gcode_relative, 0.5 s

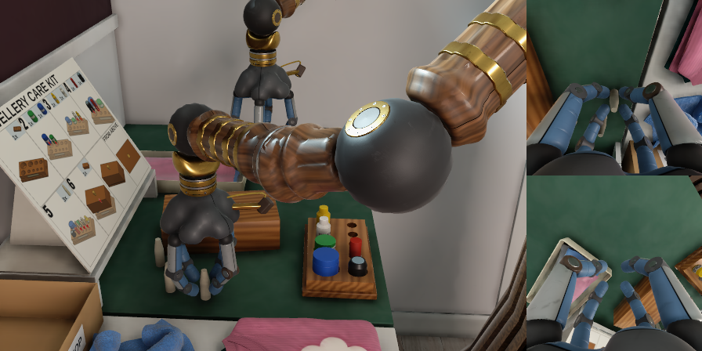R 556 -301 134, 0 0 -100, 9 100 0, 43, tips 0 -31 179, 30 0 179, 0 31 179, -31 0 179. L 641 124 41, 0 0 -100, -79 61 -1, 32, tips 0 25 179, 25 0 179, 0 -26 178, -26 0 179. Base. Camera 491 952 652, 5 -90 -44, -100 -5 -1

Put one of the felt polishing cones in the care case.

T1 G91 G1 X0.0 Y0.0 Z0.0 A0.0 B0.0 C0.0 S42.7
T2 G91 G1 X0.5 Y0.4 Z-0.7 A0.0 B0.0 C0.0 S21.3
T2 M100 (thumb) 0.0 -5.9 0.4
T2 M100 (index) -5.1 0.0 0.0
T2 M100 (middle) -0.1 5.5 0.3
T2 M100 (ring) 6.4 -0.3 0.2
